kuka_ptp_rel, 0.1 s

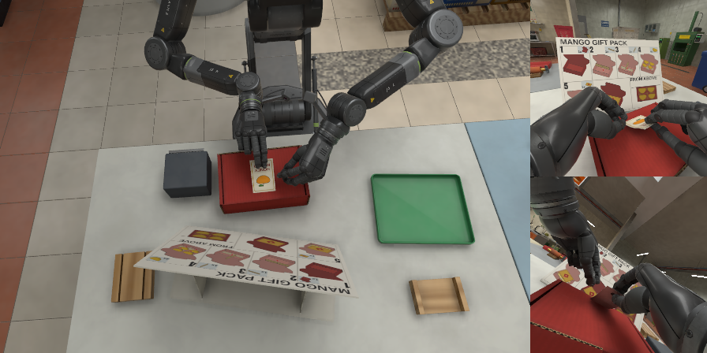R joints 28 31 -57 109 -50 -58 85, 547 -113 125, 82 1 -57, 57 -1 82, 0, tips 16 45 123, 24 55 125, 7 55 125, -10 43 56, -22 42 51. L joints 67 26 -82 84 36 -24 82, 585 -55 123, 9 -69 -72, -96 13 -24, 0, tips 16 -42 123, 24 -51 125, 6 -49 125, -10 -41 61, -21 -40 55. Torso joints 311. Base. Camera 925 -102 894, -40 0 -92, 7 100 -3

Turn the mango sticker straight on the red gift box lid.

R: PTP_REL {A1 -0.62, A2 0.23, A3 -0.37, A4 -0.10, A5 -1.02, A6 -0.09, A7 0.93}
R: GRIP(0.5)
L: PTP_REL {A1 -0.47, A2 -1.17, A3 0.39, A4 -0.79, A5 -0.79, A6 -0.32, A7 0.19}
